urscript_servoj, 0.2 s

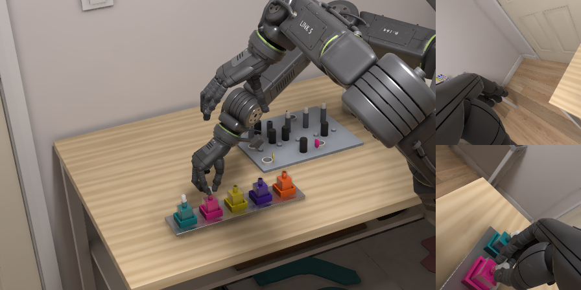R joints 99 20 -120 85 85 -29 26, 584 4 79, 0 0 -100, 69 72 0, 5, tips 13 29 105, 21 46 106, 5 48 106, -8 35 51, -18 34 46. L joints 166 45 -131 117 104 -81 78, 433 217 412, 0 0 -100, -93 -38 0, 81, tips 13 10 103, 18 -89 104, 3 -90 105, -11 -90 102, -24 -88 86. Torso joints 686. Base. Camera 35 1256 993, 33 -80 -51, -93 -36 -4
servoj([1.7314, 0.3440, -2.1020, 1.4783, 1.4862, -0.5011, 0.4539]) # right
rq_move(239) # right
set_thumb([0.013, 0.029, 0.105]) # right
set_index([0.021, 0.046, 0.106]) # right
set_middle([0.005, 0.048, 0.106]) # right
set_ring([-0.008, 0.035, 0.051]) # right
set_little([-0.018, 0.034, 0.046]) # right
servoj([2.8957, 0.7880, -2.2882, 2.0492, 1.8216, -1.4200, 1.3617]) # left
rq_move(0) # left
set_thumb([0.013, 0.010, 0.103]) # left
set_index([0.018, -0.089, 0.104]) # left
set_middle([0.003, -0.090, 0.105]) # left
set_ring([-0.011, -0.090, 0.102]) # left
set_little([-0.024, -0.088, 0.086]) # left
set_torso([0.686])
set_base([0.000, 0.000, 0.0000])

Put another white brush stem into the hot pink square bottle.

servoj([1.7440, 0.3500, -2.0942, 1.4870, 1.4982, -0.5133, 0.4470]) # right
rq_move(224) # right
set_thumb([0.013, 0.026, 0.105]) # right
set_index([0.021, 0.048, 0.106]) # right
set_middle([0.005, 0.051, 0.106]) # right
set_little([-0.017, 0.034, 0.046]) # right
